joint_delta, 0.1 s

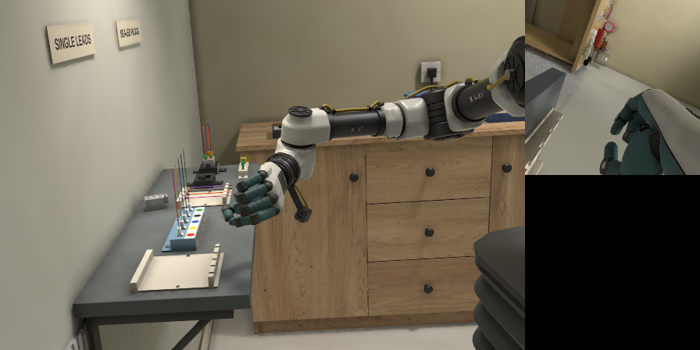R joints 3 70 108 146 -43 -155, 504 -284 947, 91 35 -23, -34 94 10, 2, tips 17 34 107, 18 60 108, 6 44 74, -10 40 66, -22 39 59. Torso joints 276. Base. Camera 486 580 1267, -5 -96 -28, -99 8 -7

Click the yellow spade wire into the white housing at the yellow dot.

R498490546497462528499t500501500i500500500m500500500r500500500l500500500 B500500500
